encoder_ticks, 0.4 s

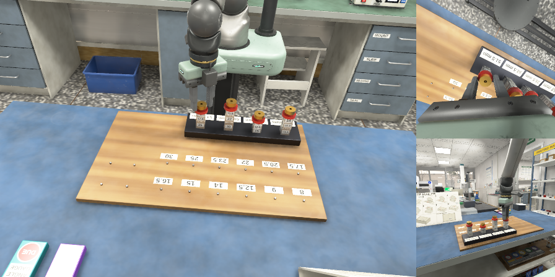R joints 3 26 -6 113 4 41 -44, 499 -65 111, 0 0 -100, -53 85 0, 35. Torso joints 504. Base. Camera 1186 -27 579, -76 -2 -65, -6 100 5
2087,2341,1982,3337,2096,2515,1548,35,504,0,0,2048

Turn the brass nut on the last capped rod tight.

2198,2342,2118,3335,2004,2517,1077,35,504,0,0,2048
